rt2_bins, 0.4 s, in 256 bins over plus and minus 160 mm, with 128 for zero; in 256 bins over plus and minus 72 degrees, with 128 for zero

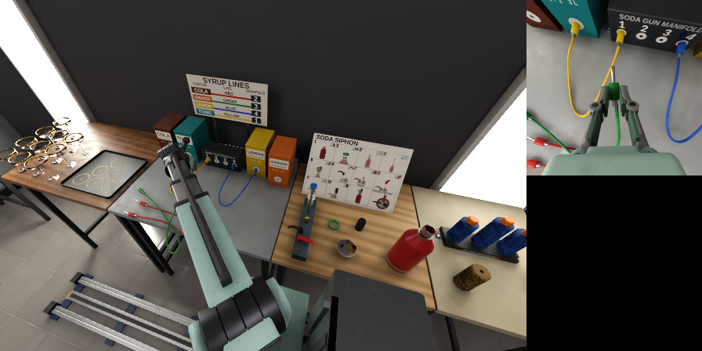R 525 -554 136, 13 -54 -83, -97 -23 -1, 17. Base. Head -73 45. Camera -22 92 857, 21 -68 -71, -96 -29 0

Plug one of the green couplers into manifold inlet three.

0 79 83 90 127 128 109 255 128 128 128 128 128
